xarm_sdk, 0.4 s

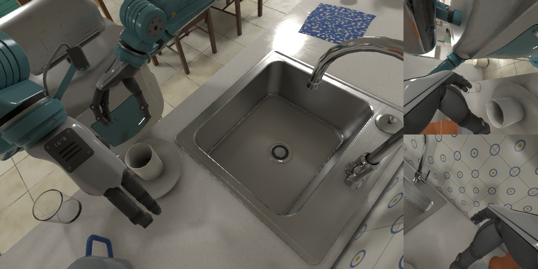R 560 -89 1206, 0 0 -100, 100 0 0, 96, tips 15 -12 123, 21 106 124, 4 106 125. L 350 -8 1109, 41 -36 -84, 66 75 0, 86, tips 15 4 124, 22 -97 125, 4 -98 125. Camera 744 -47 1520, -44 26 -86, 69 71 -14
right.set_servo_cartesian([560.2, -88.8, 1206.5, 180.0, 0.0, 90.1])
right.set_gripper_position(850)
right.move_thumb(15.0, -12.0, 123.1)
right.move_index(21.2, 105.6, 124.3)
right.move_middle(4.0, 106.3, 125.3)
left.set_servo_cartesian([350.3, -7.5, 1108.5, 179.7, 32.9, 138.2])
left.set_gripper_position(766)
left.move_thumb(15.3, 4.2, 124.4)
left.move_index(21.5, -96.9, 125.5)
left.move_middle(4.0, -97.7, 125.4)

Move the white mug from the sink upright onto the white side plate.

finish()
